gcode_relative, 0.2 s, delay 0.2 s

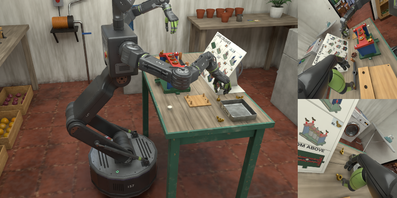R 541 -331 861, -3 -1 -100, 86 -52 -2, 30, tips 15 24 124, 23 69 126, 6 70 125, -10 40 66, -21 39 60. L 437 263 1060, -1 0 -100, -29 96 0, 45, tips 15 -17 124, 24 -77 125, 6 -77 125, -10 -40 66, -21 -39 59. Base. Camera -245 -1541 1615, 24 83 -50, 96 -28 0

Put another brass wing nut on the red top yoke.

T1 G91 G1 X-2.3 Y-0.7 Z-11.0 A0.0 B0.0 C0.0 S30.4
T2 G91 G1 X0.0 Y0.0 Z0.0 A0.0 B0.0 C0.0 S45.6
